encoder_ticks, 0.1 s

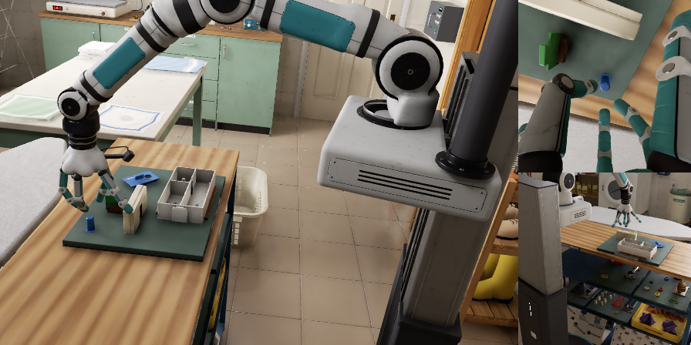R joints -10 69 65 0 46 -60, 714 111 980, 0 0 -100, 35 94 0, 34, tips 0 -29 147, 108 -36 133, 13 18 147, -14 19 147, -113 -37 129. Torso joints 930. Camera 79 922 1582, 23 -86 -45, -95 -30 9
1939,2833,2789,2049,2570,1366,34,0,-29,147,108,-36,133,13,18,147,-14,19,147,-113,-37,129,930

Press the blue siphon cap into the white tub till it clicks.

1939,2840,2786,2049,2567,1409,26,0,-21,144,112,-37,129,10,13,144,-10,14,144,-113,-37,129,930
